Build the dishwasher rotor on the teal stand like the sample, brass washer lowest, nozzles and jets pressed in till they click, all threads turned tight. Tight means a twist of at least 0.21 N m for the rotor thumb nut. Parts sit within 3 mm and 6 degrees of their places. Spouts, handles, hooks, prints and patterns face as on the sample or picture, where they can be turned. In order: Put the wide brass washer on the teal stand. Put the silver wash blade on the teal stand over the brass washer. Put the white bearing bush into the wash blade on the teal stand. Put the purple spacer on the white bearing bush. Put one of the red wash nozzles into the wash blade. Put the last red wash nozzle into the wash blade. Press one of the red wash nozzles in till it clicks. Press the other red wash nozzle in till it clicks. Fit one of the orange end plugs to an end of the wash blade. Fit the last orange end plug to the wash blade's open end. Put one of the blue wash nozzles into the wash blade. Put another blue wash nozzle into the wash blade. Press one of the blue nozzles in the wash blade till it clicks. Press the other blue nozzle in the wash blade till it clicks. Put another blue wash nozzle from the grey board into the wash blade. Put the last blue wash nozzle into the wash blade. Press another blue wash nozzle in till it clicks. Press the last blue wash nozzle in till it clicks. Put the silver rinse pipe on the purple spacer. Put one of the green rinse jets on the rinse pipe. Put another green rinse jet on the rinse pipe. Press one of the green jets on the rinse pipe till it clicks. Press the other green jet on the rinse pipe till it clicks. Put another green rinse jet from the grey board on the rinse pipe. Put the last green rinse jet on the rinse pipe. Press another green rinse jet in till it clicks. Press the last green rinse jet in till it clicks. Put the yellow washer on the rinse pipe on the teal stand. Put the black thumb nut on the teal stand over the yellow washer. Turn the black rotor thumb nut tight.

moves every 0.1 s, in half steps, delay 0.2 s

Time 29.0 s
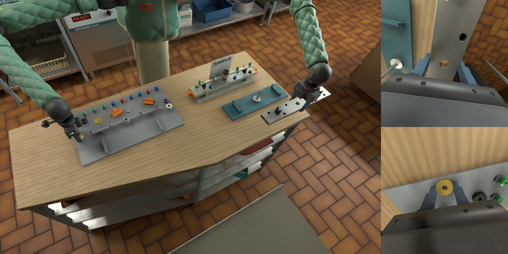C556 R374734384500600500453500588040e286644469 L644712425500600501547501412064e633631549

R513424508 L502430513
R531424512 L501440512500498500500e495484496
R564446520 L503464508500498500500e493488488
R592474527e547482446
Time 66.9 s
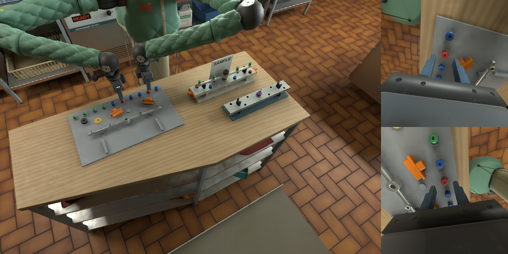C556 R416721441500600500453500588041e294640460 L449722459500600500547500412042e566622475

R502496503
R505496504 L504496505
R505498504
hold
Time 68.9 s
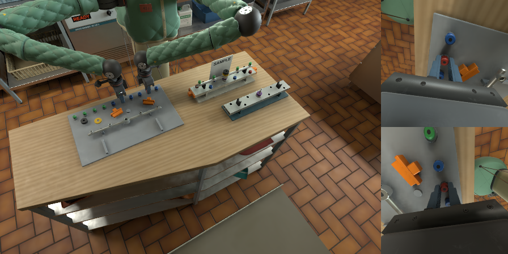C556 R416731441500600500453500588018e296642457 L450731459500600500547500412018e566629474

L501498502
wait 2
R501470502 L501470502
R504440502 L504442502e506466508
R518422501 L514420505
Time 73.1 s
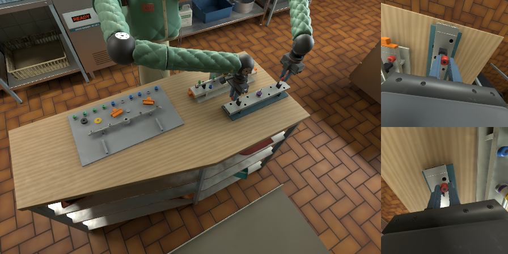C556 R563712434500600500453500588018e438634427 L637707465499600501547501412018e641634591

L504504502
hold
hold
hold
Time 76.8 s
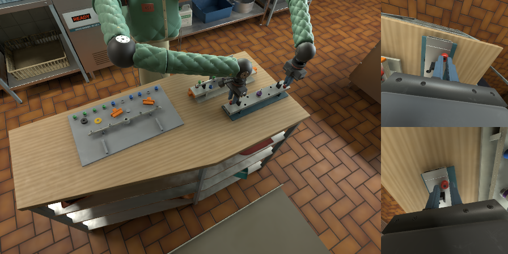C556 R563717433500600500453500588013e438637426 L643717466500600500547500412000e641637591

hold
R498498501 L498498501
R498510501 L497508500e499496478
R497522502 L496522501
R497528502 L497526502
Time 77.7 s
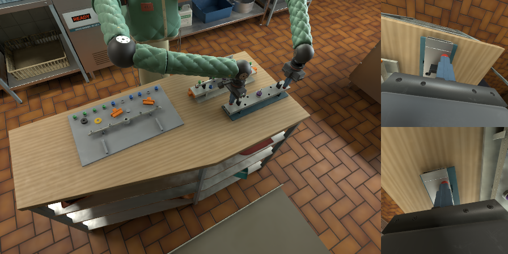C556 R563719434501600499453501588000e438639426 L643719466500600499547499412000e641636590

R496502501 L498502504
R487476499501500502540 L492474503501500502540
R454460499500510500540 L477442502500498500540
R414456501499520498540e430472479 L451416501500496500540e499478491
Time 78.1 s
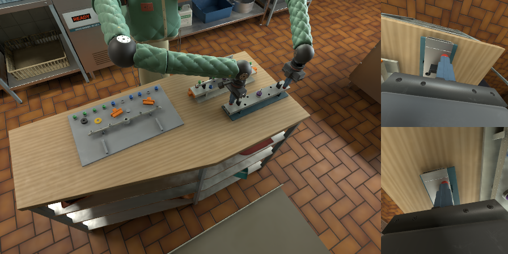C556 R563719433500600500453500588000e439639427 L643719466500600500547500412000e641637590

R384468498499526498534e411478476 L420422499500490500532e497472480
R378486495502526499500e407490478 L398444493500484500500
R381500493503528500500 L393464489502484499500
R387506491501528502500 L399472487501484502500
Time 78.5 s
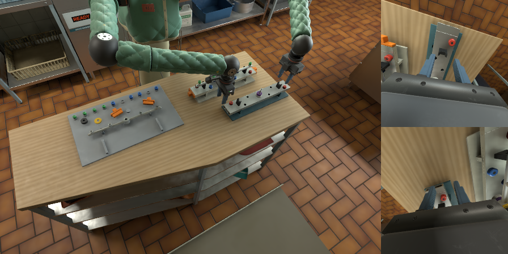C556 R544713432500600499466501594044e423632422 L631705465500600500552500415044e641633592

R387506491501528502500e403502489 L397472488501484502500
R385502492501528502500e402496495 L396468489500484500500
R381500493501530502500e397500498 L391464490500484500500e493476446
R378502495500528500500e395506502 L390464491500484500500e492474444
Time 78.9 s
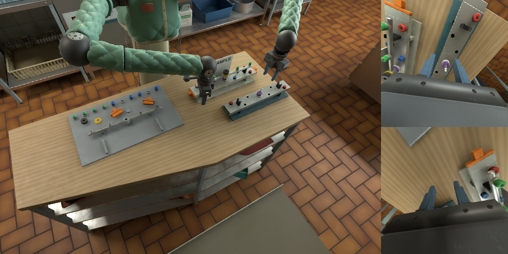C556 R521714431500600500486500599044e400631419 L609699463500600500562500422044e640630586

R381502493500528500500e399506507 L391464490500484500500e490474438
R383508492501528502500e399508511 L393468489501484502500e488474437
R385508492501528502500e399510517 L393474489501484502500e485476429
R384508493500528500500e395510522 L393478489500482503500e481476427
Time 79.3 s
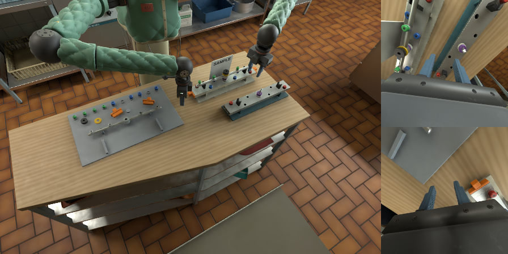C556 R495715429500600500507500600044e375630420 L586692460501600500571499430044e639624576

R384506493500528500500e396510527 L391486490498482501500e478480422
R384506493500528500500e395512532 L389490490500484500500e474474417
R382506494501528502500e398514537 L387496491500484500500
R384506493501528502500e399514541 L390500488500484500500
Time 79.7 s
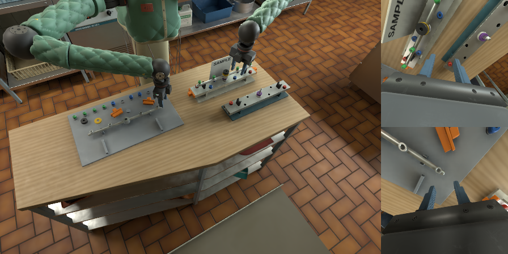C556 R470717427500600500528500596044e350630425 L563689458500600500580500440044e635618563

R385506492500528500500e401514547 L393508489501484502500
R384508493500528500500e398516554 L391518490501484502500
R381508493500528500500e399520561 L391526490500484500500
R383508492500528500500e402520566 L393532489498484501500
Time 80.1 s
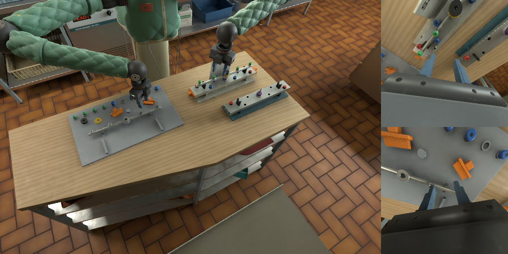C556 R446719426500600500547500588044e326632436 L540690455500600501586500450044e628612546

R386508494501528502500e412522566 L397534491498484501500
R390506496500526503500e416522568 L398536493498484501500
R409502494498522501500e438516558 L399536490500484500500
R433500497500516500500e453508544 L399536490500484500500
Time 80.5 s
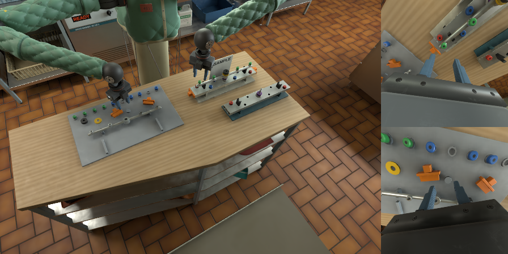C556 R421721424500600500565499576044e304636451 L517697453501600500592500461044e618611527

R467500499500508500500 L401536490500484503500
L400536491500484503500
R502498503 L401538493498484501500
L397536491498484501500e415522414
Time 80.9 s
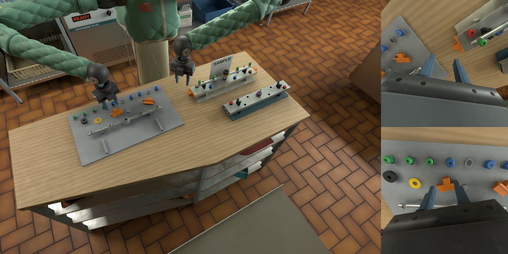C556 R409722423501600500572499570044e292639463 L495705451500600501596500472044e604612507

L395536492500484500500e410520417
L397534491500484500500e409526423
L399534490498484501500e411532429
L405532492498486501500e411532436
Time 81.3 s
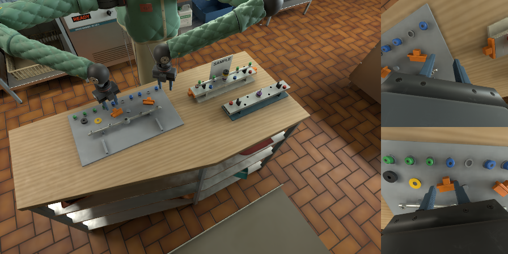C556 R409722423500600500572500570044e292639463 L473714448501600501599499484044e587615490

L422528495498488501500e426528450
L443520497498492501500
L471508501498496501500
L491500501
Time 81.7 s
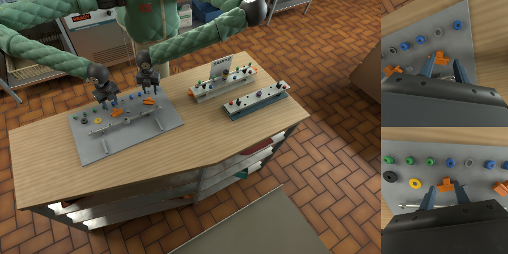C556 R409722423500600500572500570044e292639462 L454721446501600500600499494044e569620477

hold
hold
hold
hold
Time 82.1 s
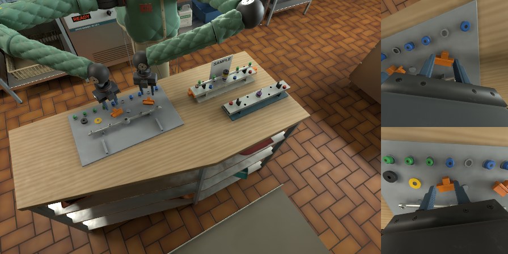C556 R409722423500600500572500570044e292639462 L452722446500600500600500495044e566621475

L502498503
R504496502 L505498504
R505496504
hold
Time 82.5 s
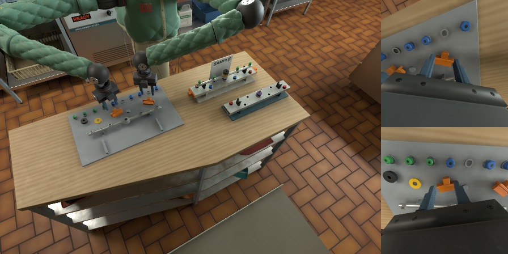C556 R409722423500600500572500570044e292639462 L452722446500600500600500495044e566621475

hold
hold
R501520504501502502500 L500520500
R501542509501504502500 L500542497501500502500
R501552509 L502552499
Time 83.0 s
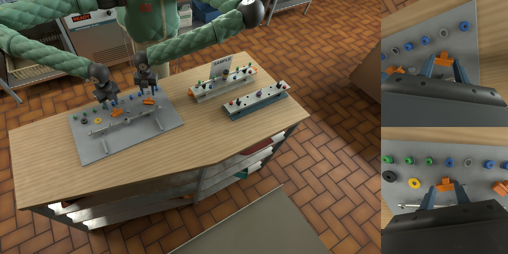C556 R409722423500600500572500570044e292639462 L452722446500600500600500495044e566621475

R502546506498502501500 L501544502e486534488
R502528503 L500528503
R501512504 L501514504
R500502503 L502502503500498500500
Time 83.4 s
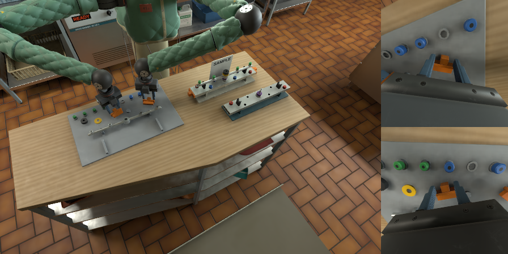C556 R409732424499600501573500568044e294642460 L452732445500600501600500495044e565627474

hold
hold
R501496502500500500460 L501498502500500500460
R501496502500500500460 L500498503500500500460
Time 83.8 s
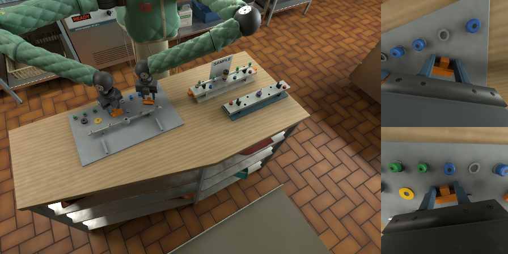C556 R409734424499600500573500568044e294642460 L452734446500600501600500495044e565628473

R500496503500500500462 L500498503500500500460
hold
hold
hold
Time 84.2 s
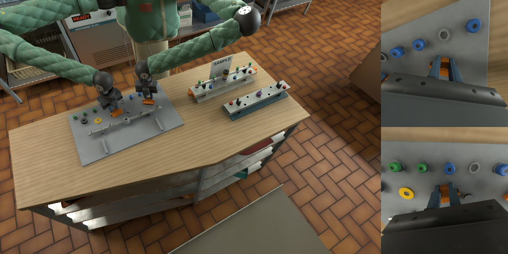C556 R409734424499600500573500568019e294642460 L452734446500600501600500495019e565628473

R502472503 L501470502
R504444502 L504440502
R514426502500498500500e508476494 L516420505500502500500e516462515
R531428502500492500500e524472478 L534418510500506500500e532456526
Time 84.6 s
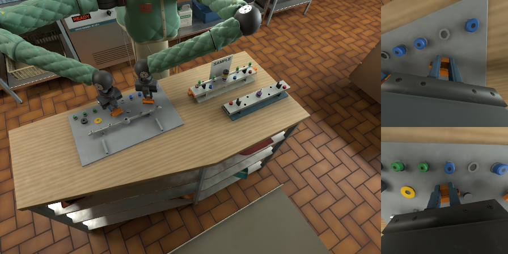C556 R409731424499600500573500568018e294642460 L452730445500600501600500495019e565628474

R564450500500482500500e555474450 L565430514500510500500
R595478498500474500500e585482426 L596448517500512500500
R612494498500470500500e599486418 L610460519500514500500
R612496498500470500500e602488423 L610462522500516500500
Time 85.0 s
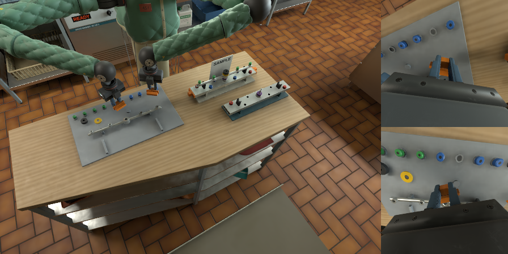C556 R419719424500600500567500574018e298636456 L462715447500600500600500490019e574617480

R606496499500470500500 L605460522500516500500
R604496501499470498500 L605458522499516498500
R606496499499470498500e610500440 L606460524500516497500
R608496498500470500500e610496444 L608460523502516499500
